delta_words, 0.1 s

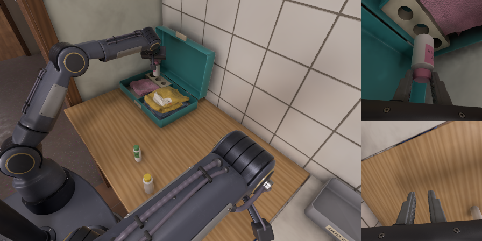R 128 459 211, 16 97 21, -90 23 -38, 20. L -108 521 944, 1 77 64, -100 0 3, 28. Base. Camera 670, 2 71 71, 100 -3 0

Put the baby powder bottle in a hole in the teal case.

R right 0 L left 12 down 3 away 19 tipaway 0 close 3 B500500500
